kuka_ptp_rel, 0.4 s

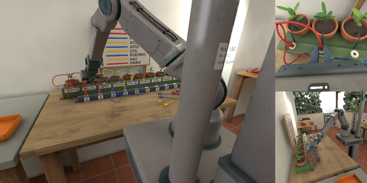R joints -45 46 -20 93 27 -1 -7, 689 335 100, 69 20 -70, 28 -96 0, 13. Torso joints 508. Base. Camera -228 299 367, 88 -30 -36, -32 -95 1

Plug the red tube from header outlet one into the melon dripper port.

PTP_REL {A1 0.30, A2 0.55, A3 0.40, A4 -0.21, A5 -0.03, A6 -0.41, A7 0.02}
GRIP(0.3)
